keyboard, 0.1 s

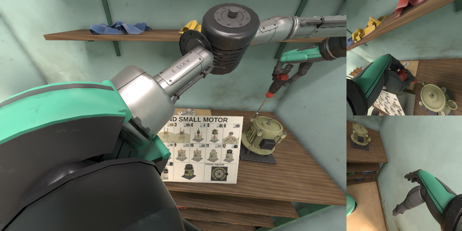R 420 104 -261, 0 100 0, 76 0 66, 96, tips 15 -12 123, 21 106 124, 4 106 125, -13 107 122, -28 104 102. L 395 190 438, 4 98 20, 49 15 -86, 14, tips 15 -26 124, 16 -66 125, 7 -45 63, -10 -43 56, -22 -42 51. Base. Head 57 39. Camera 585, 0 63 77, 100 1 0

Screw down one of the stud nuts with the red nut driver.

L> f2 e6 j1 x14
